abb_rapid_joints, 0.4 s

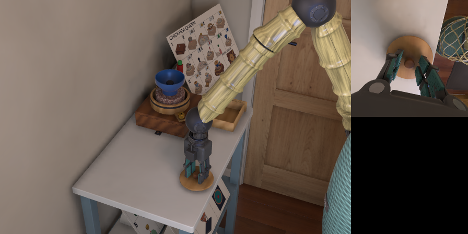R joints 154 -5 10 120 0 -33 128, 617 -113 35, 0 0 -100, -89 46 0, 42. Torso joints 527. Camera 504 1055 1158, 13 -79 -60, -99 -16 0
MoveAbsJ [154.5,-5.3,9.9,120.5,0.5,-33.3,128.0], vmax, fine, tool0;
g_MoveTo 42.2;
Set_torso [527.2];

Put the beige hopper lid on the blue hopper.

MoveAbsJ [154.4,-5.2,10.0,120.4,0.5,-33.3,128.0], vmax, fine, tool0;
g_MoveTo 0.0;
